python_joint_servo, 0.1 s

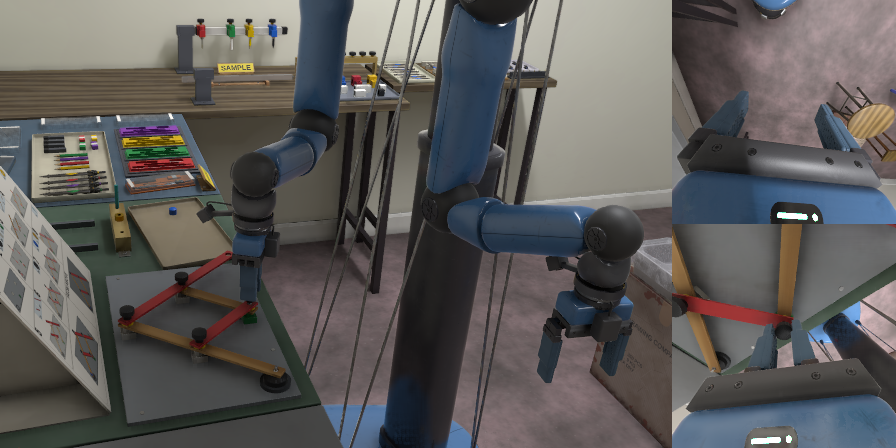R joints -39 -2 103 0 -102 -100, 349 -1 875, 0 0 -100, -66 -75 0, 24. L joints 90 -10 123 0 -113 -20, 80 498 938, 0 0 -100, -94 34 0, 94. Torso joints 771. Base. Camera 925 1015 1604, -53 -72 -45, -82 56 7
right.servo_j([-0.678, -0.031, 1.804, -0.006, -1.773, -1.743])
right.gripper.move(0.024)
left.servo_j([1.570, -0.168, 2.142, 0.000, -1.974, -0.351])
left.gripper.move(0.094)
torso.move(0.771)
base.move(0.000, 0.000, 0.000)

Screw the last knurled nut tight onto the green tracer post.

right.servo_j([-0.676, -0.030, 1.790, -0.006, -1.760, -1.743])
right.gripper.move(0.018)
left.servo_j([1.569, -0.167, 2.142, -0.001, -1.974, -0.350])
